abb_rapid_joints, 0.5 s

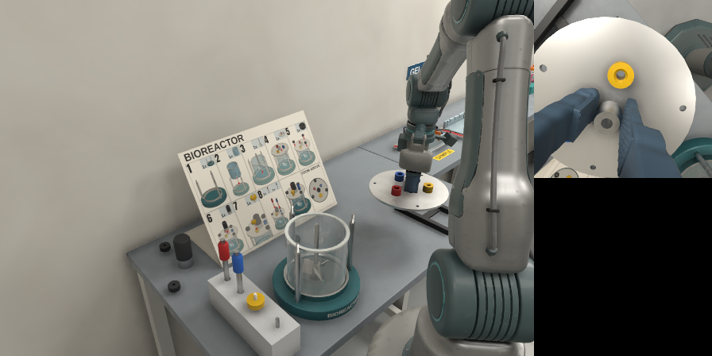R joints 48 18 115 0 47 -76, 343 -348 154, 0 0 -100, -46 89 -1, 27. Torso joints 149. Base. Camera -100 491 698, 67 -56 -49, -66 -75 -4
MoveAbsJ [48.1,17.9,115.1,0.0,46.6,-75.6], vmax, fine, tool0;
g_MoveTo 27.2;
Set_torso [149.5];
Set_base [0.0,0.0,0.0];

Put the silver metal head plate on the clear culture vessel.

MoveAbsJ [37.1,4.8,121.4,0.1,53.2,-50.1], vmax, fine, tool0;
g_MoveTo 0.0;
Set_base [0.1,0.2,0.0];
